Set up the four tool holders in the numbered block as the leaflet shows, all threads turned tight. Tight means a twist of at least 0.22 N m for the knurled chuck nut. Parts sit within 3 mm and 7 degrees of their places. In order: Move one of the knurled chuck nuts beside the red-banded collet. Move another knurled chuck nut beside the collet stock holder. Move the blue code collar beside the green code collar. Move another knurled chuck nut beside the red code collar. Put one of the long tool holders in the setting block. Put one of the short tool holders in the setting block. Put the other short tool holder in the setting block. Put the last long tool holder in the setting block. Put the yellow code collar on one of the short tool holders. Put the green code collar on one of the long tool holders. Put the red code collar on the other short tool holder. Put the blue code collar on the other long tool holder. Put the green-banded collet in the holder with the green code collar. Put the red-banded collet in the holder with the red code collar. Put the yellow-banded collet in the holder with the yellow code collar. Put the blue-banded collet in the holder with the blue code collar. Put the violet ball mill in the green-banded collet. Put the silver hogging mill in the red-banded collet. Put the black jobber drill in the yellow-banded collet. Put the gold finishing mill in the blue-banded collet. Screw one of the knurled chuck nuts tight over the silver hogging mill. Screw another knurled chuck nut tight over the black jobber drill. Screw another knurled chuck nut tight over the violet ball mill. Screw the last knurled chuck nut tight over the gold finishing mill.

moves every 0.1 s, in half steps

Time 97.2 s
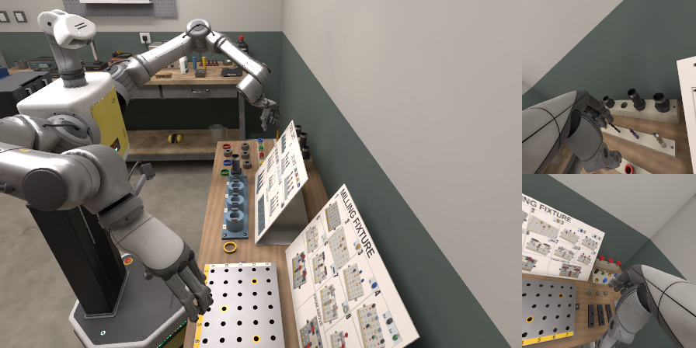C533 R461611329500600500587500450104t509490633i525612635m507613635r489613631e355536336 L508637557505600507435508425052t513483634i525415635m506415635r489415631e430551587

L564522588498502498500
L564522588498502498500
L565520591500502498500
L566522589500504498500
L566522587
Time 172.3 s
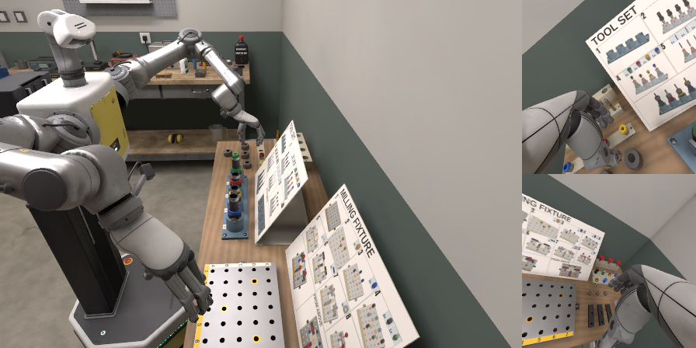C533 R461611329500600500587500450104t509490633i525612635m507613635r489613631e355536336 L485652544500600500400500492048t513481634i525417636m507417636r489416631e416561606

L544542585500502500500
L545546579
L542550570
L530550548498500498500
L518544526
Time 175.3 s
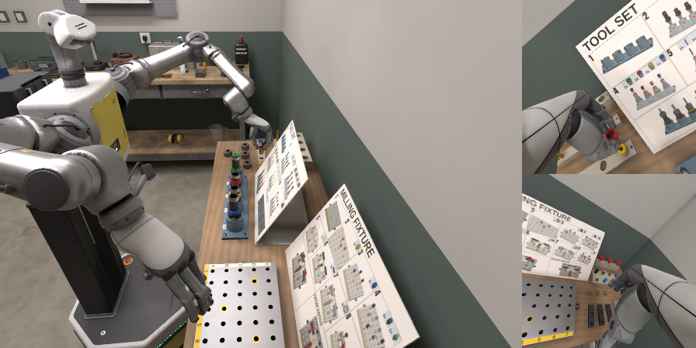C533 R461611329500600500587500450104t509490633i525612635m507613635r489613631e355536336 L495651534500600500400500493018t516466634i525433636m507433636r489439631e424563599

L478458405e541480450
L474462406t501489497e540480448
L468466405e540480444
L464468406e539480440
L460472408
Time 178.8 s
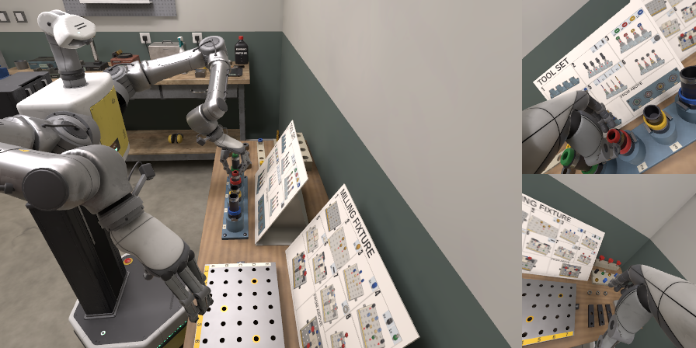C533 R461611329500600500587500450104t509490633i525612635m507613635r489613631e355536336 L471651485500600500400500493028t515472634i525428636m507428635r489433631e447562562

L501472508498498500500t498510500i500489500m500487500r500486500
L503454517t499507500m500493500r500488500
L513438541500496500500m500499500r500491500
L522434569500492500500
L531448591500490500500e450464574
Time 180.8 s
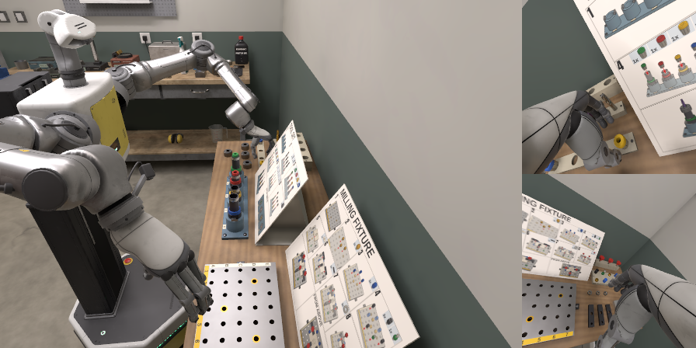C533 R461611329500600500587500450104t509490633i525612635m507613635r489613631e355536336 L497667542500600500404500471048t513481634i525417636m507417636r489417631e429571596

L498514502t501496500i500503500m500502500r500502500
L498530502t501493500i500506500m500506500r500505500
L498538502t502490500i500509500m500509500r500508500
L498532500t502489500i500511500m500510500r500510500
L498522500t502489500i500511500m500511500r500511500
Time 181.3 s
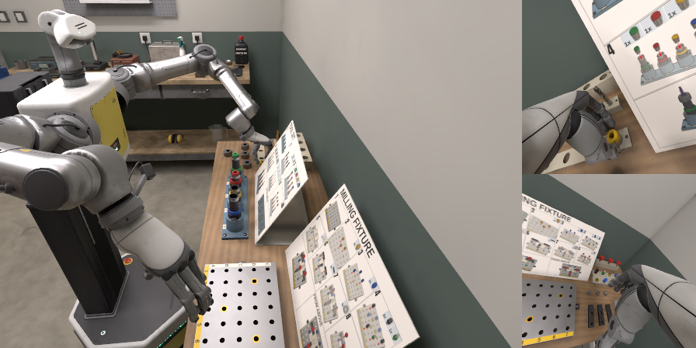C533 R461611329500600500587500450104t509490633i525612635m507613635r489613631e355536336 L497675542500600500404500471025t515470634i525429636m507428636r489427631e430576596

L498510502t502490500m500511500r500511500
Lt500502500i500507500m500506500r500505500
Lt500498499i499503499m500501499r500505500
Lt501492497i499504498m499501498r500504500
Lt502486496i499504498m499502498
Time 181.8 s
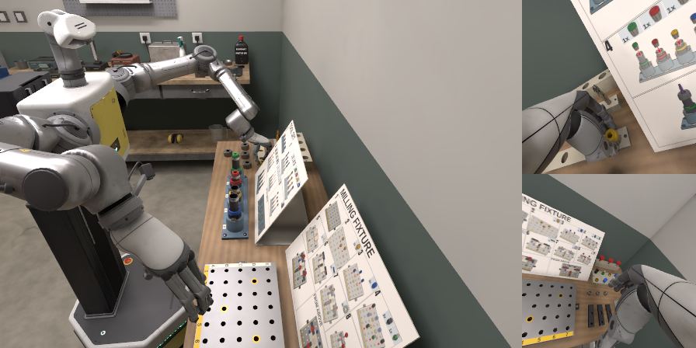C533 R461611329500600500587500450104t509490633i525612635m507613635r489613631e355536336 L497675542500600500404500471018t516467634i525434636m506432636r489437631e431577595

L498494502t501491498i500503499m500502499
L498470500500502500500t500493498
L497444495t500493499i499505499
L489420480500504500500t500492498
L483410460500508500500
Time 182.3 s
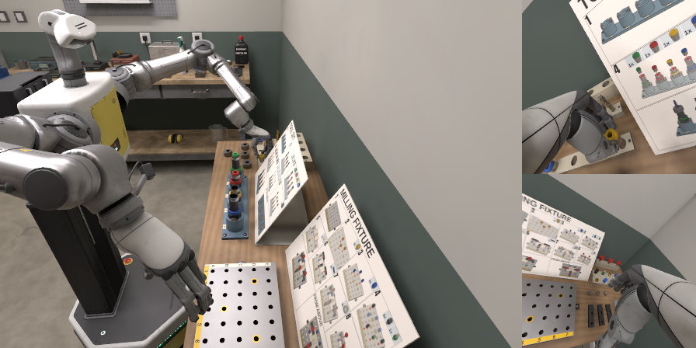C533 R461611330500600500587500450104t509490633i525612635m507613635r489613631e355536336 L496663539500600500404500473018t516467634i525433636m507431636r489438631e429571596

L478412441500508500500t500491497i499505498m500504498
L472422428500508500500t500490497i499506498
L470436417500508500500t500490497e521460461
L469444413500508500500t500490497e526464454
L468452407500510502500t500490497e532472447
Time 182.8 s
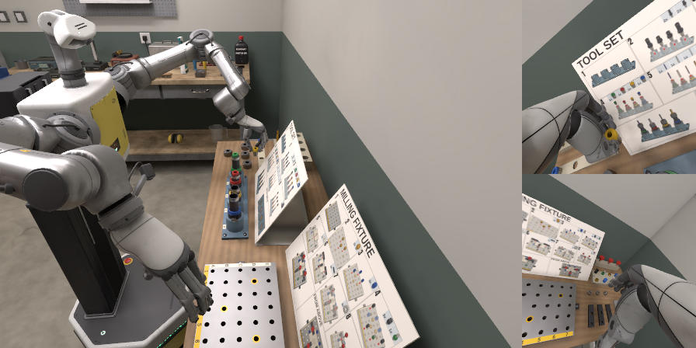C533 R461611329500600500587500450104t509490633i525612635m507613635r489613631e355536336 L489647521501600500402501479017t516466634i525434636m507432635r489438631e432560589

L468458405500510502500t500490497e535478439
L466466403500508500500t500490497e536478435
L467470401498508500500t500490497
L467476399500508500500t500490497
L469482399500508500500t500490498
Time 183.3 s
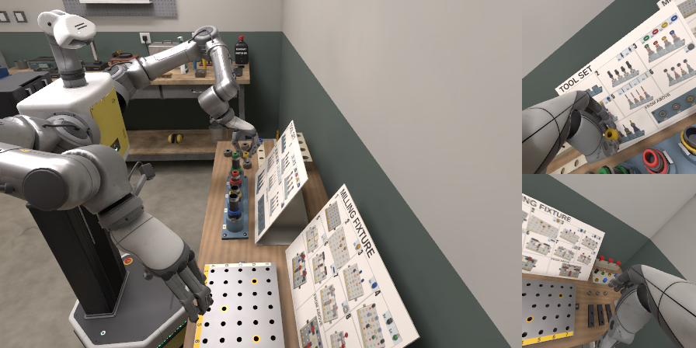C533 R461611329500600500587500450104t509490633i525612635m507613635r489613631e355536336 L480638492501600501401501488017t516466634i525434636m507431635r489438631e441554571

L469490397498510500500t500490498
L471496397498510500500t500490497
L473506400500508500500t500490497
L476516408500508500500t500490497
L482526432498506500500t500490497
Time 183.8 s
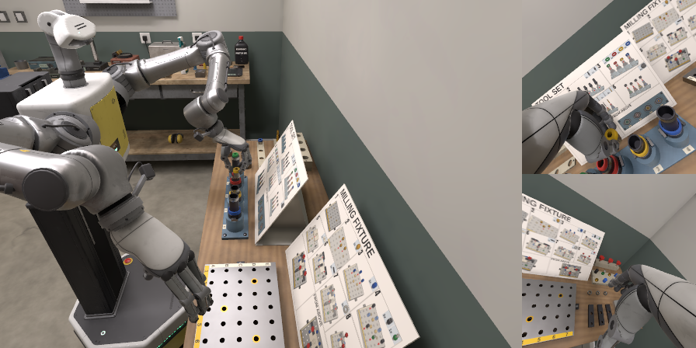C533 R461611329500600500587500450104t509490633i525612635m507613635r489613631e355536336 L474639469500600501400500495017t516466634i525434636m507431635r489438631e449555548

L489530459498504500500t500490497
L493522484t500490497
Lt500490497
Lt500490497
Lt499490497
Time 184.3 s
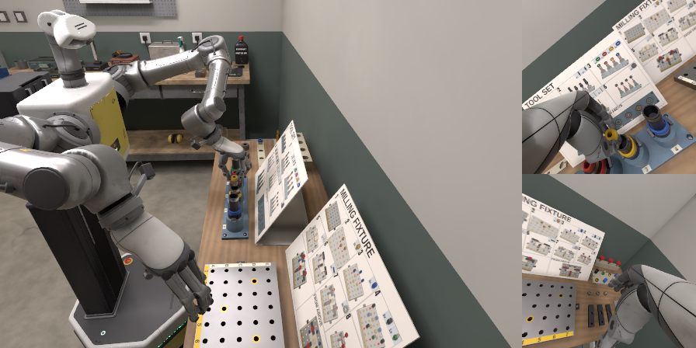C533 R461611330500600500587500450104t509490633i525612635m507613635r489613631e355536336 L473644463500600500400500497017t516466634i525434636m507431635r489438631e451559543

L498500502t499490497
L498512502t499490497
L496524501t499490497
L496530501t499490497
L498530502t499490498
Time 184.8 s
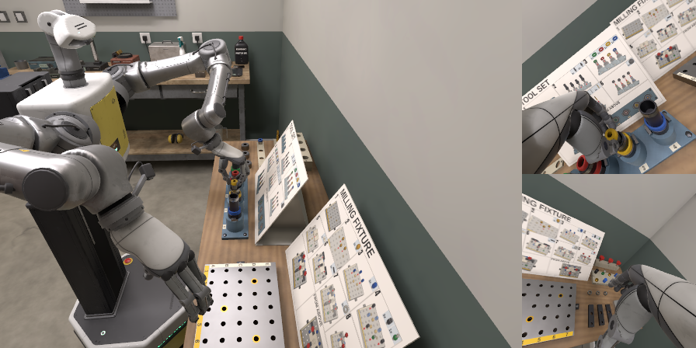C533 R461611329500600500587500450104t509490633i525612635m507613635r489613631e355536336 L472648463500600500400500497017t516466634i525434636m507431635r489438631e451561542

L498522502t499490498
L498512502t499490497
Lt499490497
Lt499490497
Lt499490497
Lt499490497
Lt499492498i500505499m500503500
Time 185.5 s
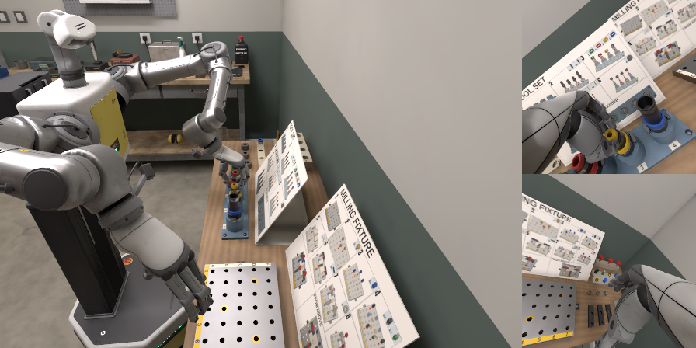C533 R461611329500600500587500450104t509490633i525612635m507613635r489613631e355536336 L473652463500600500400500497017t516466634i525434636m507432635r489438631e452564541

Lt500497500i500502500m500501500
L498500502500498500500t500501500i500499500m500499500
L498500502r500499500
Li500499500m500498500r500498500
Lt500500499i500499500
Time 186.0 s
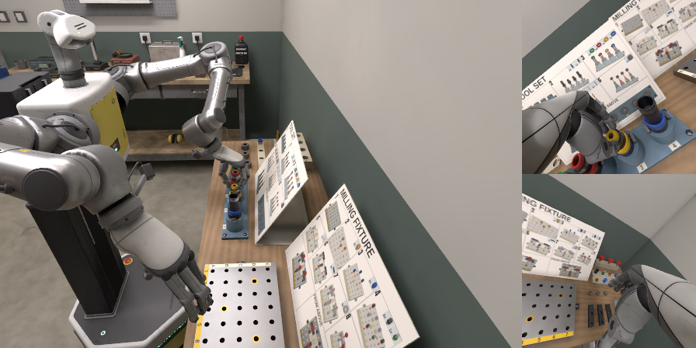C533 R461611329500600500587500450104t509490633i525612635m507613635r489613631e355536336 L472652463500600500400500496020t515468634i525432636m507431635r489437631e452564541

Lt500503500i500497500m500496500r500496500
L498494502t499507500i500492500m500492501r500492500
L497488504t498509500i500489499m500490500r500486500
L499476508t498510500i500488499m500489500r500486500
L499464518500498500500i500492500m500494500r500488500
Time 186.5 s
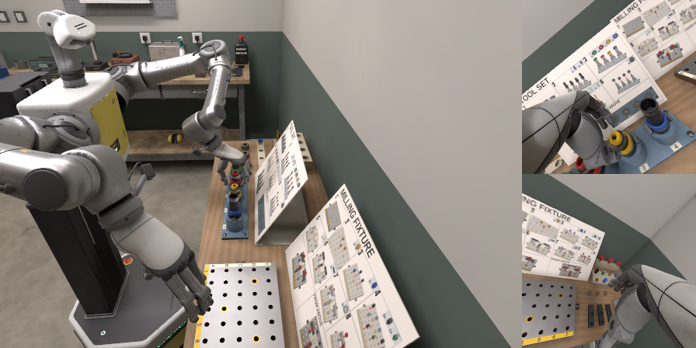C533 R461611329500600500587500450104t509490633i525612635m507613635r489613631e355536336 L473649464500600500400500496044t514479634i525419635m507418635r489421631e452562542

L502454545500496500500
L507452574500496500500
L509458597500496500500
L511468608500494500500
L513478612500494500500
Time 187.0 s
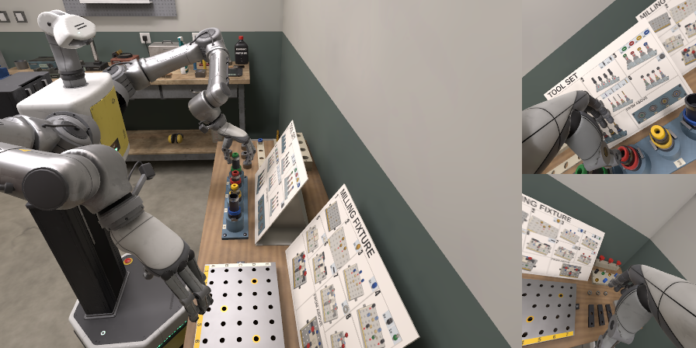C533 R461611330500600500587500450104t509490633i525612635m507613635r489613631e355536336 L476638485501600500400501491048t513481634i525417636m507417635r489416631e445555561

L513484610500494500500e455486594
L513490610500494500500e450486589
L513494610502494500500e448496586
L513500612502494500500e444504586
L513504612500494500500
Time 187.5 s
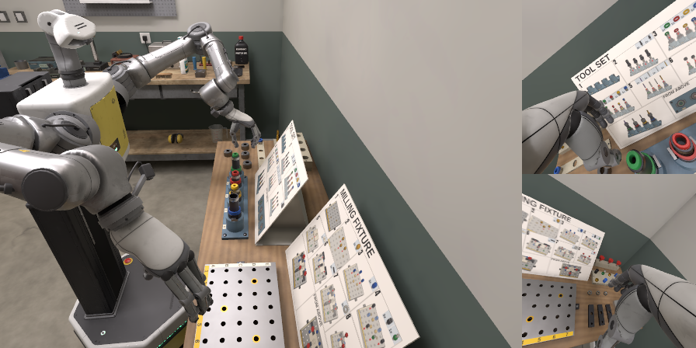C533 R461611329500600500587500450104t509490633i525612635m507613635r489613631e355536336 L480637514501600500401501486048t513481634i525417636m507417635r489416631e432553586

L512510614500494500500
L513512612500494500500
L515514610502494500500
L515518610502494500500
L513522608500494500500e447512545
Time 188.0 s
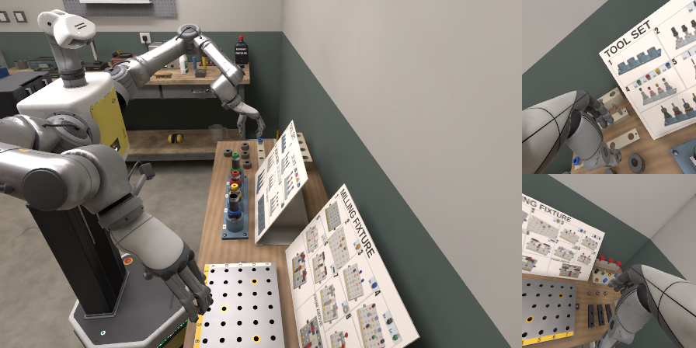C533 R461611329500600500587500450104t509490633i525612635m507613635r489613631e355536336 L484641543500600500402500481048t513481634i525417636m507417635r489416631e416556604

L513524608500494500500
L513526608500494500500
L513530608500494498500
L514534606500494498500
L514536606500494500500
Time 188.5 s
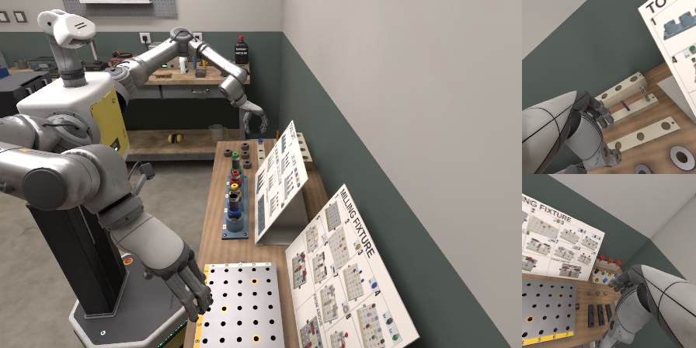C533 R461611330500600500587500450104t509490633i525612635m507613635r489613631e355536336 L489650570500600500403500476048t513481634i525417636m507417635r489416631e403561614

L514540604500494500500
L515544600500494498500e486520512
L513550598500494498500e495520507
L511552589500494498500
L509548567500494498500
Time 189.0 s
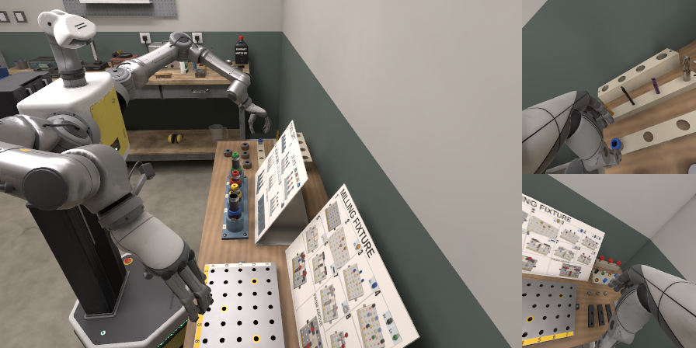C533 R461611330500600500587500450104t509490633i525612635m507613635r489613631e355536336 L493662595500600500404500471048t513481634i525417636m507417635r489416631e399567617

L504542543
L502524521
hold
hold
hold
